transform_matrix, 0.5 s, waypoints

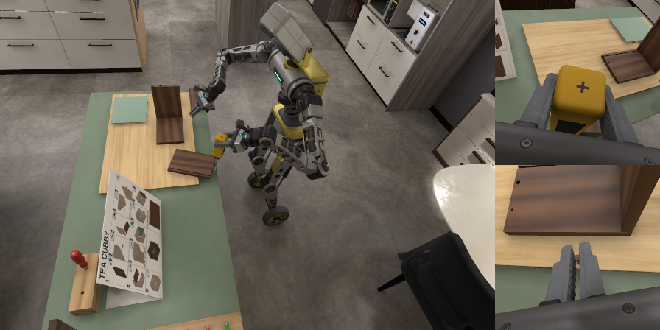R 518 -107 954, 70 8 -71, 11 -99 0, 6. L 483 320 1178, 73 -50 -47, -57 -82 0, 42. Base. Camera 709 1097 2019, -27 -58 -77, -95 30 11
right matrix: 0.704 0.115 0.700 0.518 0.081 -0.993 0.081 -0.107 0.705 0.000 -0.709 0.954; gripper: 0.006
left matrix: 0.383 -0.571 0.726 0.483 -0.270 -0.821 -0.504 0.320 0.884 -0.003 -0.468 1.178; gripper: 0.042
base: 0.000 0.000 0.000

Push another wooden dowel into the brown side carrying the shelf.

right matrix: 0.704 0.129 0.698 0.582 0.092 -0.992 0.090 -0.022 0.704 0.001 -0.710 0.961; gripper: 0.000
left matrix: 0.381 -0.572 0.726 0.483 -0.269 -0.820 -0.505 0.320 0.885 -0.003 -0.466 1.179; gripper: 0.032
